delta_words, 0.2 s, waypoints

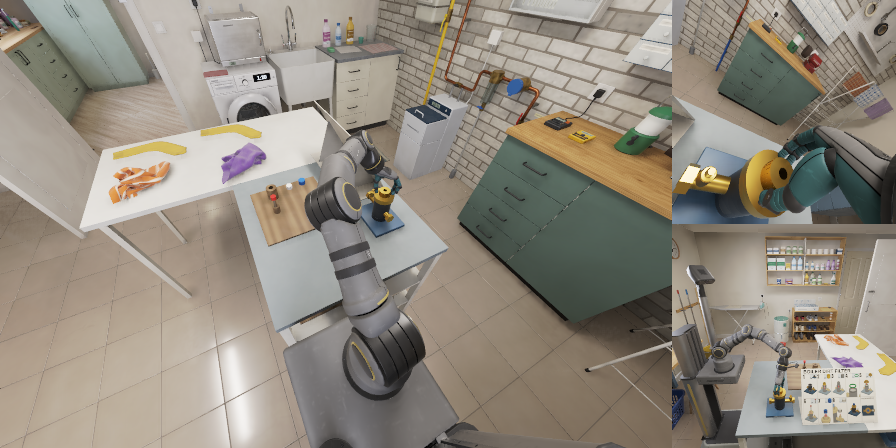R 174 546 615, 0 100 1, 100 0 -1, 43, tips 12 11 105, 18 67 105, 3 67 105. Base. Head -26 50. Camera 695, 0 77 64, 100 0 0

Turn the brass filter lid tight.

R right 0 ccw 23 open 6t500497500i500503500m500503500 E500500
